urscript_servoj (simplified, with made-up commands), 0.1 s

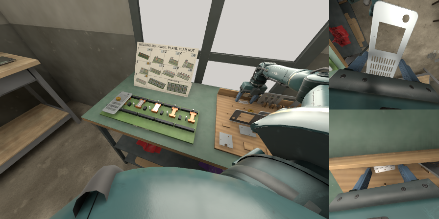R joints 78 77 -98 42 -77 75 1, 362 -712 24, 0 0 -100, -60 -80 0, 73. L joints 124 84 -105 130 -75 101 -117, 309 332 210, 0 0 -100, -26 97 0, 85. Torso joints 373. Base. Head -25 46. Camera 102 -34 482, 63 -30 -72, -43 -90 0
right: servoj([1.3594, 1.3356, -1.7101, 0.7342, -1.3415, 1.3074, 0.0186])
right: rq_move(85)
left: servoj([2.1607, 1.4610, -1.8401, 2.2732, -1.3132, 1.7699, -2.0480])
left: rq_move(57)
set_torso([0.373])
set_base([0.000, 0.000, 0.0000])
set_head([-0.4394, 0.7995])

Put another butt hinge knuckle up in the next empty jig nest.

right: servoj([1.3508, 1.3323, -1.7105, 0.7277, -1.3348, 1.3008, 0.0143])
left: servoj([2.1611, 1.4600, -1.8396, 2.2731, -1.3123, 1.7704, -2.0470])
left: rq_move(83)
set_base([0.000, 0.000, -0.0001])
